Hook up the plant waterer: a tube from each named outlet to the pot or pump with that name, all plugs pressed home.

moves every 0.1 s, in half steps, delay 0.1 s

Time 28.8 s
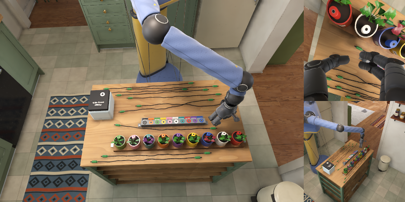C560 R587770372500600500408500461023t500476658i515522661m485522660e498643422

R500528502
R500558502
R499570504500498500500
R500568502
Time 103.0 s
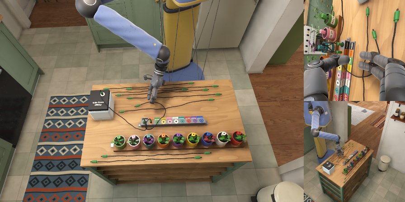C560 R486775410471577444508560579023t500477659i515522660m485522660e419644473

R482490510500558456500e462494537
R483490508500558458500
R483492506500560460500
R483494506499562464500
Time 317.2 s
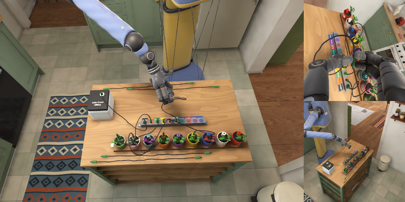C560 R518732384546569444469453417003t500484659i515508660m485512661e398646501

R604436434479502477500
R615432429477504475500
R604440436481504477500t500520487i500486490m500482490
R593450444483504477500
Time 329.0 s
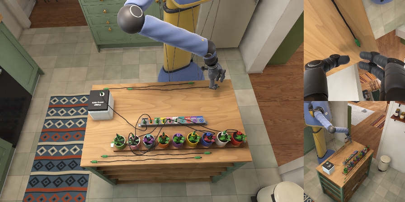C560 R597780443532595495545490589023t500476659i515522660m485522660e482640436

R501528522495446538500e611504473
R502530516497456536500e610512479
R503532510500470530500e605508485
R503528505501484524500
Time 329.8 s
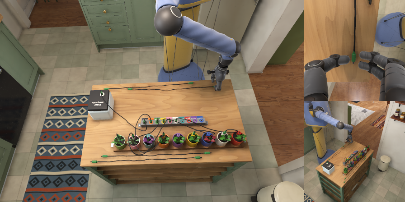C560 R597790447500600500505500600023t500476659i515522660m485522660e511641431

R501510504
R501522504e496534501
R502526502e488546502
R500524500e485548504
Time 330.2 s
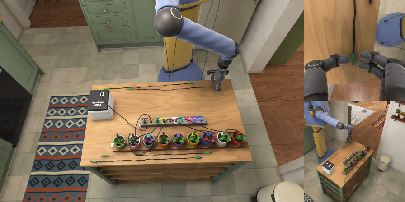C560 R597793448500600500505500600023t500476659i515522660m485522660e510646431

R500518502
R502506502
hold
hold
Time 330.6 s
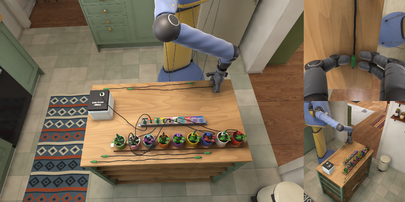C560 R597797447500600500505500600023t500476659i515522660m485522660e510650431

Rt500505500i500495500m500495500
hold
R500498502i500495500m500495500
Rt500504500i500495500m500495500
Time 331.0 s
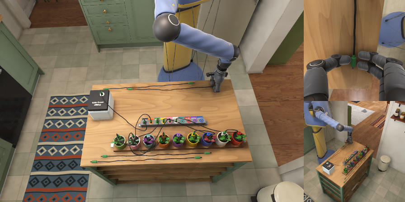C560 R597797447500600500505500600013t500481659i515517660m485517660e509650431

Ri500495500m500495500
Rt500503500i500495500m500495500
Rt500504500i500495500m500495500
Rt500499500i500495500m500500499
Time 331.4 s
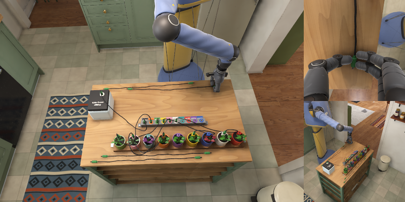C560 R597797447500600500505500600006t500484659i515512660m485513661e509650431

Rt500498499i500495499m500501499
Rt500504497i500497498m500496498
R502500502
R502502502
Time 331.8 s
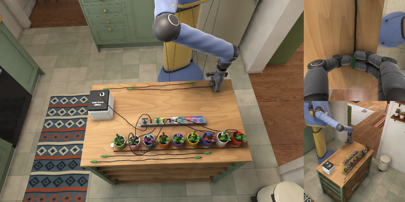C560 R597797447500600500505500600004t500484658i515509660m485513660e509650431

hold
R501502504m500496499
Rt500504498i500498499
Rt500505498m500495498
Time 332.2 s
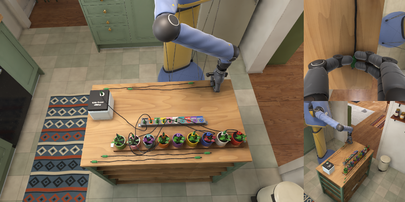C560 R597797447500600500505500600004t500484658i515510659m485512660e509650431

hold
R501488504498500498500t500506497i500497498
R501466504499498494500
R494440497494488487500t500507497i500496498m500494498
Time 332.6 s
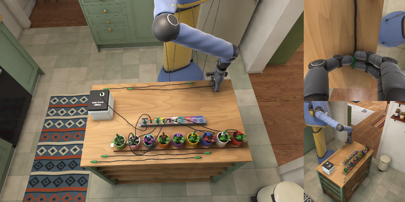C560 R597794447502600499504501600004t500484658i515510660m485512660e507649432

R483422490485474480500
R469422475475458480500t500508496i500495497m500493497e395448515
R456434457464446485500e390454523
R447450444457444492500t500509495i500494497m500491496e391468527
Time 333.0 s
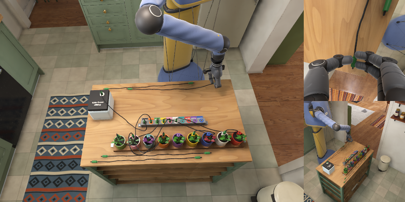C560 R589777439519596481471524592004t500485659i515510660m485513660e485638435

R442462437452448499500e397484530
R439470433446452509500t500510494i500493496e398512536
R433474430443460516500i500492496m500490495e387554545
R426474423440470524500e401560545
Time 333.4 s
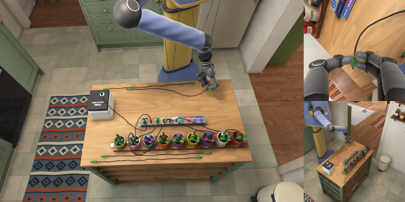C560 R575771423523584451440552561003t500485659i515509660m485512660e463640442

R418480422439482530500t500511493i500492495e437536529
R418482422441492534500t500512493i500491495m500489494e467528520
R422488424440502538500e502524502
R423494429440508540500
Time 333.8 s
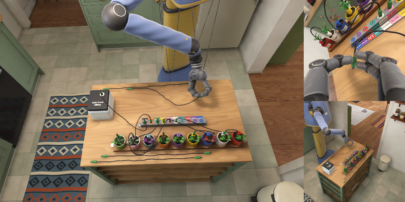C560 R558767406510564424425555536003t500485659i515509660m485512660e455646446

R425500433441508546500t500513492i500490494m500487494
R428506435446504555500
R436512436453502562500t500514491m500487493e574556474
R444524440460504565500e537604497
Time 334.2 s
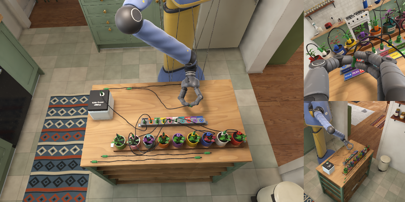C560 R542768391489529405408533520003t500485659i515509660m485512661e473648439

R455536447469506560500t500515490i500489493m500486492e523618507
R468540457477510547500e528600504
R484536471484510530500e527576506
R496528483490508517500t500517490i500488493m500485492e524560503
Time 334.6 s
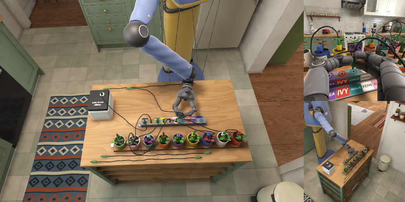C560 R533775380477506403403502523003t500485659i515509660m485512661e477668440

R503516494e518530501
Rt500518489i500487492m500484491e512508498
R501498504498500500500
Rt500518488i500486491m500483491
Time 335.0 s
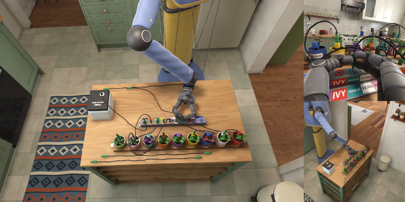C560 R534777379475503403403500525003t500486659i515509660m485513661e478673441

hold
Rt500519487i500485491m500482490
R502496502
R502496500t500520486i500484490m500481489
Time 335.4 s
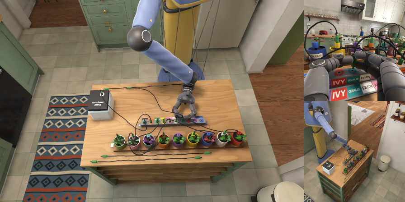C560 R534777379475503403403500525002t500486659i515509661m485513661e478673441

hold
Rt500521485i500484489
Ri500483489m500480488
hold
Rt500522484i500483488m500479488
R504500503500500502500
R506504503499500506500
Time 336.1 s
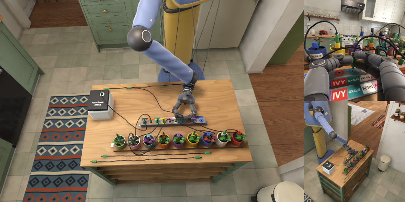C560 R534777379475503403403500525002t500486659i515508661m485513661e479673441

R506506503499500508500t500524483i500482488m500478487
R504508503
R502508502t500524482i500481487m500477486
R501506504
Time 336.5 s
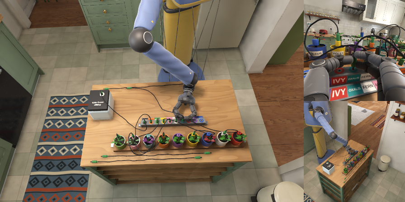C560 R534780379475501403403496525002t500486659i515509661m485513661e480675441

R502504502
hold
R500502502
hold
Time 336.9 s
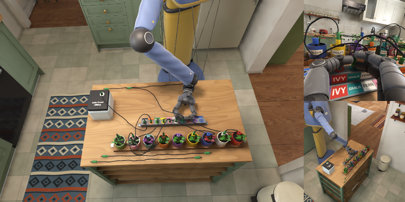C560 R534780379475501403403496525002t500486659i515508661m485513661e481676441

hold
R500510502
R500524502
R501528504
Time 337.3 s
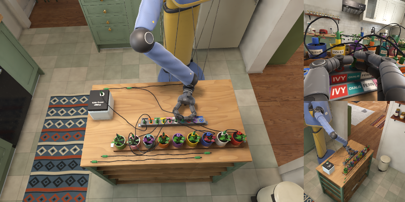C560 R534781379475501403403496525002t500486659i515508661m485513661e482677441

R502524502
R500526502
hold
R500516502
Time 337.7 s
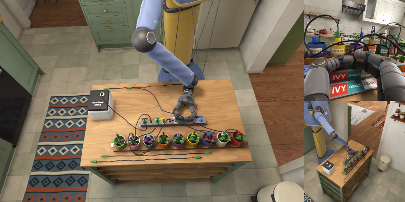C560 R534782379475501403403497525002t500486659i515509661m485513661e483677441

R499504504
R500500502
R500500502500500500500
hold
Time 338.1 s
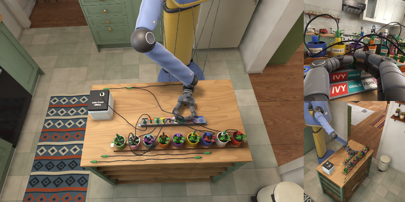C560 R534782379475502403403496525002t500486659i515508661m485513661e481677441

hold
R501494504
R501494504500500500500
hold
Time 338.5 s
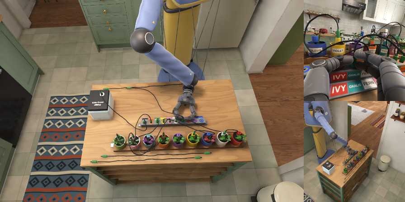C560 R534782379475502403403496525002t500486659i515508661m485513661e481677441

hold
R501496504
R501498504t500517488i500488491m500484490
R501500504t500502495i500502497m500498496
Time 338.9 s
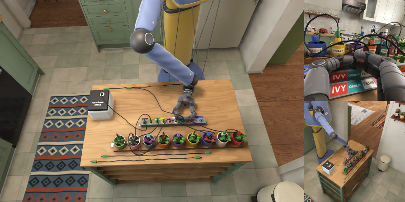C560 R534782379475502403403496525002t500486659i515508661m485513661e481677441

Rt500492499i500512499m500508499
Rt500490500i500514500m500510499
Rt500489501i500513501m500511500
R500500502t500495501i500506501m500509501
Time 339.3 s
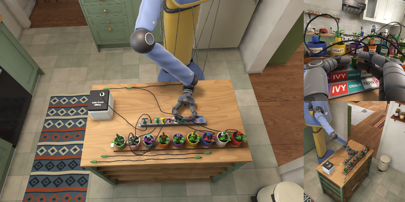C560 R534782379475502403403496525021t500477659i515521660m485520659e481677441

Rt500499500
Rm500505501
Rt500501500i500499500
Rm500503501
Rm500502501
R499498504
Rm500501502
hold
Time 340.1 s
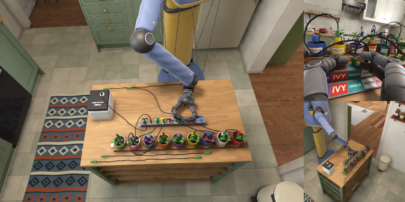C560 R534782379475502403403496525024t500476659i515522660m485524660e481677441

Rm500500501
Rm500500501
R501498506
R507494525504496499500m500500501
R511486548511494495500m500499500
R514472573520494487500
